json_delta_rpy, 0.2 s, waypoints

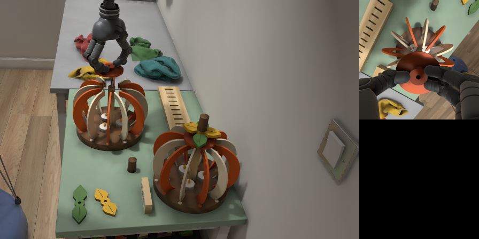R 629 -63 247, 1 -1 -100, -86 -50 0, 26, tips 0 -29 159, 15 19 160, -15 20 160. Base. Camera 580 -1170 830, 23 79 -57, 97 -19 13

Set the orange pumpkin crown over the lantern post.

{"arm": {"position": {"x": 9.0, "y": -14.4, "z": -1.5}, "rotation": {"roll": -0.7, "pitch": -0.2, "yaw": 0.0}, "grip": 0.07, "thumb": {"thumb_x": 0.0, "thumb_y": 4.4, "thumb_z": -1.4}, "index": {"index_x": 0.0, "index_y": -4.8, "index_z": -2.1}, "middle": {"middle_x": 0.0, "middle_y": -3.8, "middle_z": -1.3}}}
